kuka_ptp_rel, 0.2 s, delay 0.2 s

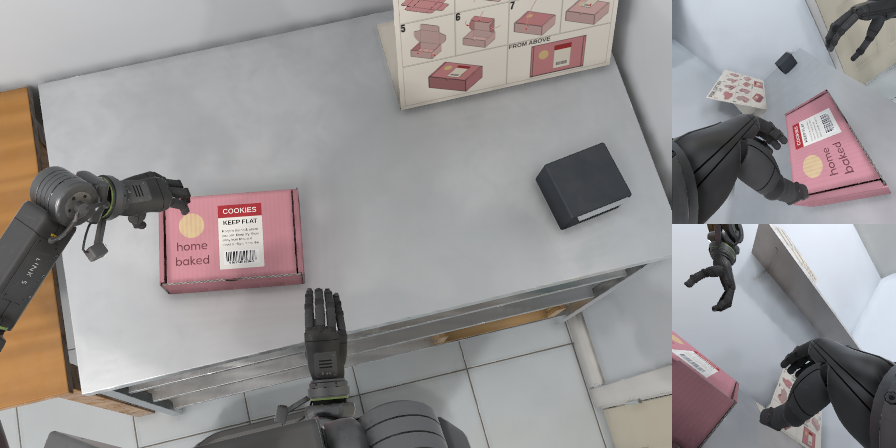R joints -29 31 -43 111 73 64 -64, 321 -163 144, 84 -13 -53, 52 -8 85, 58, tips 13 4 104, 17 75 106, 3 74 105, -11 75 102, -23 76 91. L joints 46 27 -54 87 -106 67 141, 515 40 193, 0 -2 -100, -16 99 -2, 57, tips 13 -5 105, 18 -74 105, 4 -74 105, -11 -74 103, -23 -74 92. Torso joints 872. Base. Camera 80 -141 1402, 28 -7 -96, -23 -97 0

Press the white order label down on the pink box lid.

END
